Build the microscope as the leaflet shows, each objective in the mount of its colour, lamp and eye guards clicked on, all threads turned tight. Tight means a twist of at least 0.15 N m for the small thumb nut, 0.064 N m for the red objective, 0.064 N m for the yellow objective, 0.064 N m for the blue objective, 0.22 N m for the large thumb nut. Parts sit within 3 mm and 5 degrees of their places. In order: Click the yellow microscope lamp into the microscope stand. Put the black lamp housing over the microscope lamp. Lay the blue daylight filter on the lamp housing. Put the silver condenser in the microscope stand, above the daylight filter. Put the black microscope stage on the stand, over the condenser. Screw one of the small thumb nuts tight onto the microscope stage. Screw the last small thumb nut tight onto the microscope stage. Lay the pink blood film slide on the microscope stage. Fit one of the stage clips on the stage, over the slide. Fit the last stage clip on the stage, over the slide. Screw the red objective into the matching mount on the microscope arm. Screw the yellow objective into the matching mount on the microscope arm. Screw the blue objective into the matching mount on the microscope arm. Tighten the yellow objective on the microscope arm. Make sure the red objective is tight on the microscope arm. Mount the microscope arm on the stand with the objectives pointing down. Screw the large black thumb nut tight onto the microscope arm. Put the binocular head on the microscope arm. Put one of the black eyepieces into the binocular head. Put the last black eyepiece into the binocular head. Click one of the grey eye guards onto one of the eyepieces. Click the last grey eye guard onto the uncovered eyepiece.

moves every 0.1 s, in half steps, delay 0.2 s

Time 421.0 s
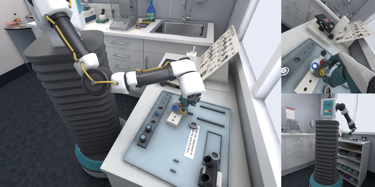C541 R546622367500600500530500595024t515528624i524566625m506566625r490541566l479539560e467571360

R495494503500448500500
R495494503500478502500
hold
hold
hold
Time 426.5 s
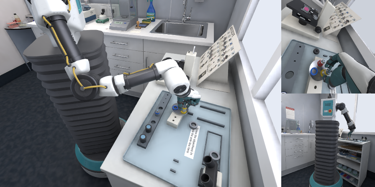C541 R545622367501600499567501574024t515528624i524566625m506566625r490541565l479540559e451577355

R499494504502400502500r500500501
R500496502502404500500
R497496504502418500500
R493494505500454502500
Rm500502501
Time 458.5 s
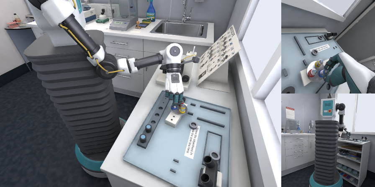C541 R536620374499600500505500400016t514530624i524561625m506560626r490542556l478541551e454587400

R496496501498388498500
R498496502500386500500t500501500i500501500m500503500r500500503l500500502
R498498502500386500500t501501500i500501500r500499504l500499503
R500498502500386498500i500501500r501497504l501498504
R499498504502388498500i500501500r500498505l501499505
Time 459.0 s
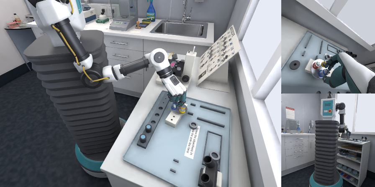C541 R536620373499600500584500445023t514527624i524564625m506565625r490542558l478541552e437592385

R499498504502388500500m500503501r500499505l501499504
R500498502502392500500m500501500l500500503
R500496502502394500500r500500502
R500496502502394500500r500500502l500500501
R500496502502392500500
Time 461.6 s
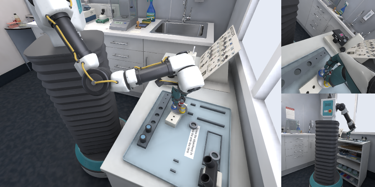C541 R536620373500600500528500596014t515532624i524561625m506561625r490540562l479539556e453576354

R498500502500610500500t501511497i499493498l500500498
R500500502500608498500m500494497r500501497l500501498
R499498504500608498500t502510497l500501498
R500498502500608500500
R500498502498612500500
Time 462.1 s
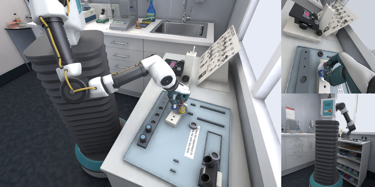C541 R536620373500600500594500533014t514533624i524561625m507561625r490540558l478540552e435585359

R500498502498612500500r500501499l500501499
R500498502498614500500
R500498502498616502500
R500498502498614502500t502511497m499495498r499502499
R500498502498614502500
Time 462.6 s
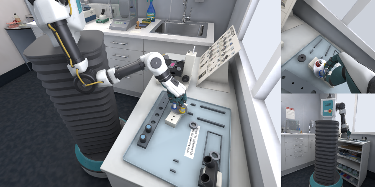C541 R536620374500600501580500440014t515532624i524560625m507560625r490541556l478541551e438592388

R500498502498612502500
R500498500498608502500
R500498500498574500500
hold
hold
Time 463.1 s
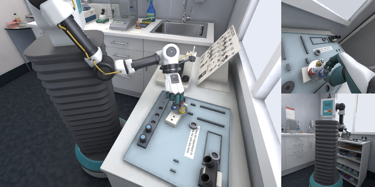C541 R536620374500600500502500400014t514532624i524560625m506560624r490543556l478542551e456586401

hold
Rt502507498i499497499m500498499
R500496500500490502500t500501500i500499500m500499500
R500496500502454502500t500498500i500502500m500502500
R500498502502414500500t500496500i500504500m500504500
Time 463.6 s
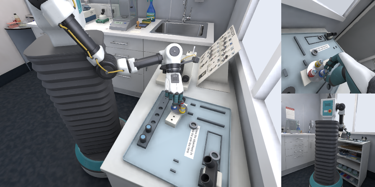C541 R536620374500600500501500400015t514531624i524560625m506560625r490543556l478542551e456586401

R496498501500392498500i500504500m500504500
R496496501500388498500
R498496502500386498500i500503500m500502500r500499502l500499501
R500496502500386498500r500498506l500499503
R499498504500386498500t501500500r500499505
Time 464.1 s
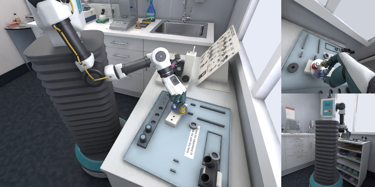C541 R536620373500600500577500437023t514527624i524565625m506564625r490543556l478541551e439592390

R499498504500386500500m501501501r500499503l501499506
R499498504502388500500r500500502l501499504
R499496504502390500500r500500502l501499504
R499496504502392500500r500500502
R499496504502392500500r500500502
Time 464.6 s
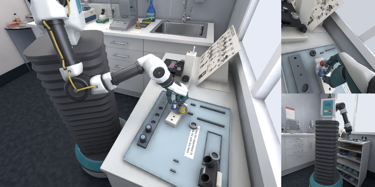C541 R536620373500600499596500529024t515527624i524566625m507566626r490541562l478539558e435586361

R500496502502390500500r500500502l500500501
R500496502502392500500r500500502
R500496502504390501500
R499494504502390500500r500499501
R499492504502418500500
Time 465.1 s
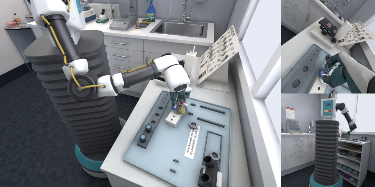C541 R536620373500600499533501594024t515527624i524566625m507566626r490541565l478539559e452576354

R497494506502460502500
hold
R496496501
R498496500500500500500
hold
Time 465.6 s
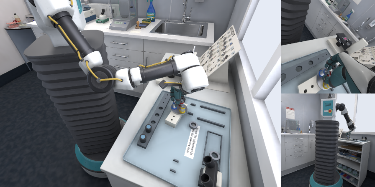C541 R536620374500600500496500600024t515527624i524566625m507566626r490540566l478539559e462574360

hold
hold
Rt500502500i500497500m500497500
R500498502t500505500i500495500m500494500
Ri500495500
R497496504500508500500t500505500i500495500m500494500
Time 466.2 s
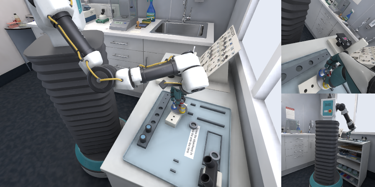C541 R536620374500600500496500600020t515529624i524564625m507563626r490540566l478539559e463574360

R498496502500546500500t500501500i500499500m500498499
R498498500498584500500t500505498i499498499m499497498
R496498499498606500500t501510497i499496499m499497498r500500497l501500497
R496496501500608498500t501512497i499494498m499495498
R497496504500608498500t502510497r500500497
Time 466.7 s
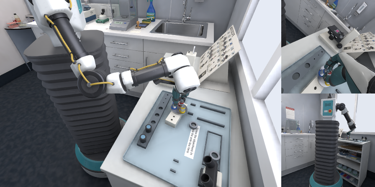C541 R536620373499600499543501590014t515532624i524562626m506560625r490540565l478539559e450577353

R499496504500608498500t502510497i498493498m500494498r500500497l501501498
R499496506500608498500l501501498
R499496504500610500500m500495498r500500497l500500498
R499496504498612500500t503511497i499494498m500496498r500501497l500500498
R499496504498614500500
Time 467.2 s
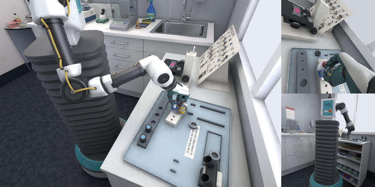C541 R536620373500600501598500518013t514532624i523561626m506559625r490540561l479540555e434587364

R499496504498612500500r500501497l500501498
R502496502498614502500
R501496504498616502500
R501496504498614502500m500497499r500501499l500501499
R502496502498612502500
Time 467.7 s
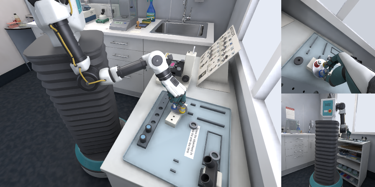C541 R536620373500600501569501427013t515532624i524561625m506558625r490541557l478541552e441591392

R502496502498612502500
R502494502498584500500r500502499
R502496502498540500500
R500496502
R500496502500502502500
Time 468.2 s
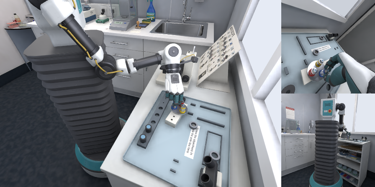C541 R536620374501600500500500400013t514532624i524561625m506559625r490543556l478542551e456586401

hold
hold
R500496502500498500500t502508498i499496499m500498499
R500496502500490500500t500502500i500499500m500499500
R500496502500454500500t500498500i500501500m500501500
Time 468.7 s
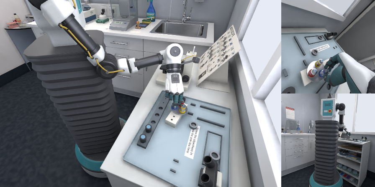C541 R536620374500600500499500400014t514532624i524561625m506559625r490543556l478542551e457585401

R500496502500414500500t500496500i500503500m500504500
R498498502500392500500i500504500m500504500
R496496501500390498500
R496498501500388498500t500499500
R498498502500386498500t501500500m500503500r500498504l500499501
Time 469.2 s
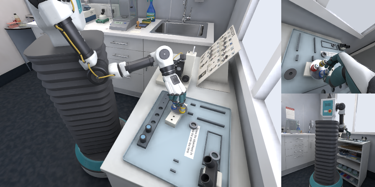C541 R536620374499600500563500423022t514528624i524565626m506563625r490543556l478542551e443591394

R500496502500388500500r500499503l501497503
R500496502500388500500r500498507l501498505
R500500502502388500500
R500500502502390500500r500499504l500500503
R498498502502392500500l500500503
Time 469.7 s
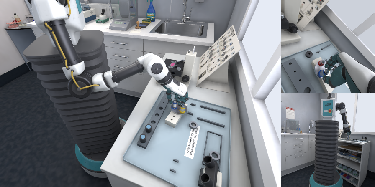C541 R536620373500600499599500511024t515527624i524566626m506566625r490541562l479539556e434588367

R498496502502394500500r500500502l500500502
R498496502502394502500l500500502
R500496502502392502500r500500502
R500496502502390500500
R500496502502390500500
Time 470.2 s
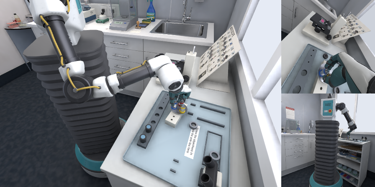C541 R536620374500600499550501587024t515527624i524566626m506566625r490541565l478539559e447578353

R500494502502418500500
R497494504502458502500
R496496501
hold
hold
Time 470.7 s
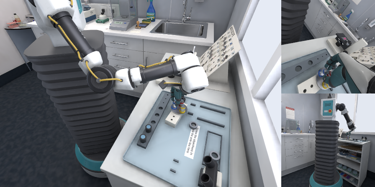C541 R536620374500600501496499600024t515527624i524566626m506566625r490541566l478539559e462574360

R498498500t500505500i500494500m500495500
R498500500498502500500
Ri500493499m500495500
R498498502500508500500i500498499m500495500
R498498500500544500500t500502499i499496499m500499499
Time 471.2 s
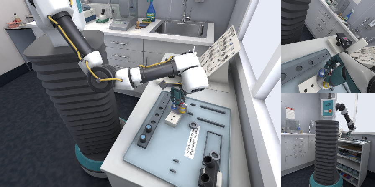C541 R536620374500600500497500600016t515531624i524562626m506562626r490541566l478539559e462574360

R496498499500584500500t501507498i499495498m500498498r500500498l501500499
R496496499500604500500t501511497i498492498m500497498r500500497l501500497
R498496500500608500500m500495498
R498496502500608500500r499500497l501500497
R499496504498608498500i498491497r499500497l501500498
